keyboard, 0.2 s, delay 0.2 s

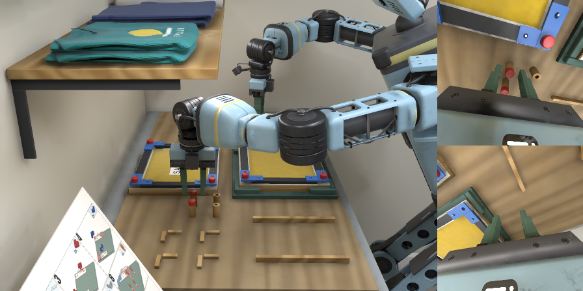R 131 537 1557, 0 100 0, 29 0 96, 40. L -68 595 1119, 0 100 0, 100 0 -2, 35. Base. Camera 655, 0 39 92, 100 1 0

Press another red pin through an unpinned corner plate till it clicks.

L> x35
